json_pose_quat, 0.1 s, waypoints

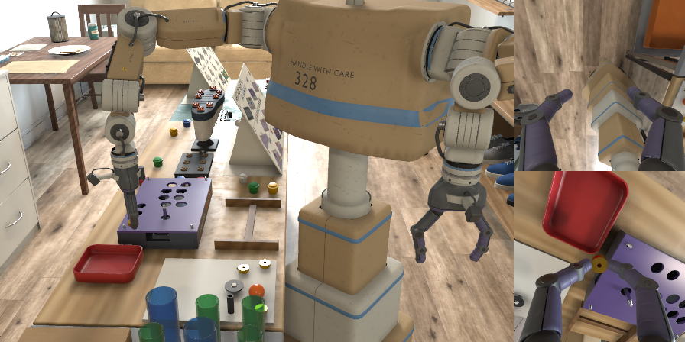R 424 -330 102, 1 0 -100, -48 -88 -1, 19, tips 0 -18 145, 0 18 146. L 262 363 212, 0 0 -100, 67 -75 0, 78, tips 0 48 146, 0 -47 147. Base. Camera 1068 628 749, -68 -60 -43, -65 76 -2
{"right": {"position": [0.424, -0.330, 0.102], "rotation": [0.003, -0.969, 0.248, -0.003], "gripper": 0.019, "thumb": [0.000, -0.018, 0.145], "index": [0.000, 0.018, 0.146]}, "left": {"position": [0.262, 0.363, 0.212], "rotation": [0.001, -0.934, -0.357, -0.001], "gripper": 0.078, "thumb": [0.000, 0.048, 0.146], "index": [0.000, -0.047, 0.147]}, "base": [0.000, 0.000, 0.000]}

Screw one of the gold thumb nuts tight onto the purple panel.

{"right": {"position": [0.417, -0.372, 0.120], "rotation": [0.001, -0.979, 0.202, -0.001], "gripper": 0.004, "thumb": [0.000, -0.005, 0.140], "index": [0.000, 0.000, 0.138]}, "left": {"rotation": [0.000, -0.936, -0.351, 0.001], "index": [0.000, -0.048, 0.147]}, "base": [0.000, 0.000, 0.001]}
